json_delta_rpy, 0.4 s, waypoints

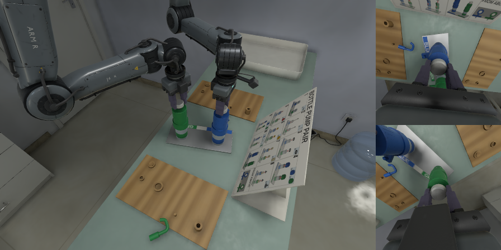R 168 -43 220, 0 0 -100, -40 -91 0, 38. L 332 1 220, 0 0 -100, -3 -100 0, 38. Base. Camera 473 -507 724, -33 56 -76, 89 46 -4

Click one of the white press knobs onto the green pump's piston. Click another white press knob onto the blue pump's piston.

{"right": {"position": {"x": 0.2, "y": 0.1, "z": -3.2}, "grip": 0.55}, "left": {"position": {"x": 0.1, "y": -0.1, "z": -3.2}, "rotation": {"roll": 0.0, "pitch": 0.1, "yaw": 0.0}, "grip": 0.55}}
